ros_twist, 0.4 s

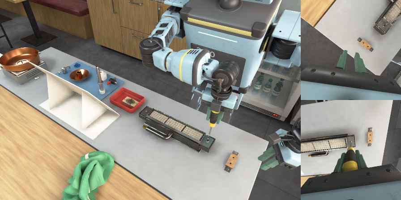R 406 130 194, 1 0 -100, -11 99 0, 29. L 460 343 151, 16 -34 -93, -90 -44 1, 24. Base. Camera 1005 264 802, -60 -44 -67, -58 82 -1

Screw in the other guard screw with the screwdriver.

right_twist: {linear: {x: 0.002, y: 0.000, z: 0.007}, angular: {x: -0.03, y: 0.00, z: -1.82}}
right_gripper: {position: 0.000}
left_twist: {linear: {x: 0.000, y: 0.000, z: 0.000}, angular: {x: 0.00, y: 0.00, z: 0.00}}
left_gripper: {position: 0.024}
cmd_vel: {linear: {x: 0.000, y: 0.000}, angular: {z: 0.000}}
